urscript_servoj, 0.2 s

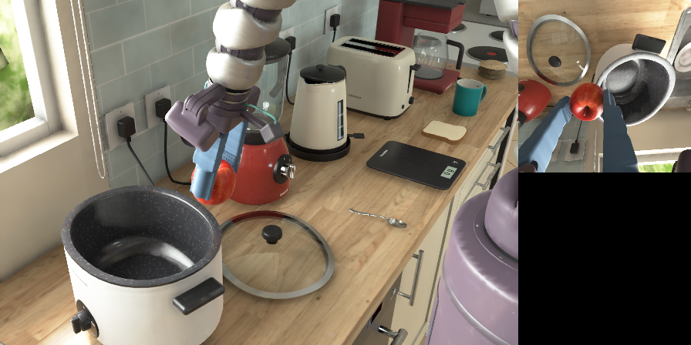R joints -8 9 0 30 -1 6 3, 540 65 245, 27 3 -96, -11 99 -1, 70. Torso joints 415. Camera 19 685 761, 47 -72 -52, -83 -55 1
servoj([-0.1322, 0.1495, -0.0019, 0.5213, -0.0245, 0.1098, 0.0437])
rq_move(101)
set_torso([0.415])

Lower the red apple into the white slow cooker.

servoj([-0.2047, 0.1683, -0.0088, 0.4943, 0.0033, 0.1185, 0.0486])
rq_move(108)
